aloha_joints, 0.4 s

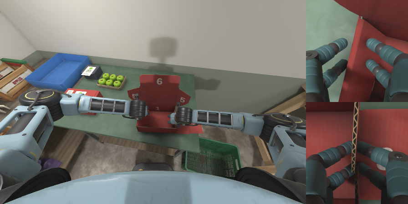R joints 54 47 -93 117 -146 72 -7, 412 -143 20, 34 0 -94, -4 -100 -1, 0, tips 19 -8 128, 19 5 127, -19 6 127, -19 -6 126. L joints 73 31 -104 115 -140 81 14, 439 79 79, 44 7 -90, 18 -98 1, 26, tips 19 21 131, 19 -21 132, -19 -22 131, -19 22 132. Torso joints 770. Base. Head 0 55. Camera 123 0 640, 57 0 -82, 0 -100 0
[1.272, 0.543, -1.809, 1.999, -2.440, 1.417, 0.242, 0.23, 0.019, 0.021, 0.131, 0.019, -0.021, 0.132, -0.019, -0.022, 0.131, -0.019, 0.022, 0.132, 0.948, 0.820, -1.623, 2.037, -2.551, 1.256, -0.119, 0.00, 0.019, -0.008, 0.128, 0.019, 0.005, 0.127, -0.019, 0.006, 0.127, -0.019, -0.006, 0.126, 0.770, 0.000, 0.000, 0.000, -0.002, 0.958]

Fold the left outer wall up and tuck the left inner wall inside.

[1.263, 0.576, -1.857, 2.013, -2.482, 1.310, 0.116, 0.24, 0.019, 0.021, 0.131, 0.019, -0.021, 0.131, -0.019, -0.020, 0.131, -0.019, 0.018, 0.130, 0.933, 0.816, -1.637, 2.023, -2.591, 1.240, -0.106, 0.00, 0.019, 0.007, 0.119, 0.019, -0.019, 0.109, -0.019, -0.019, 0.110, -0.019, 0.019, 0.110, 0.769, 0.000, 0.000, 0.000, -0.003, 0.958]
